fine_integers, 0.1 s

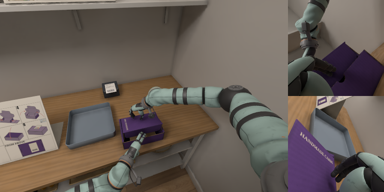R 521 -124 956, 0 0 -100, 58 81 0, 30, tips 12 18 105, 17 61 105, 3 61 105. L 392 -109 905, 55 -46 -70, -52 46 -71, 81, tips 13 11 103, 18 -89 104, 3 -89 105. Base. Head -17 40. Camera 85 -26 1510, 71 -23 -66, -30 -96 1
52120,-12375,95640,9577,29875,42,3010,1248,1821,10484,1736,6070,10490,325,6112,10527,39233,-10872,90512,-10876,23895,-9987,8060,1303,1053,10313,1790,-8887,10427,343,-8865,10531,0,0,0,-2996,7014

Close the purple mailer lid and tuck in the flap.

51859,-12643,95075,9598,29877,39,3214,1533,1613,10459,1733,6088,10493,328,6130,10532,39039,-10837,90152,-11029,23908,-9887,8060,1287,1105,10319,1797,-8880,10430,151,-9051,10525,0,-2,0,-2976,7014
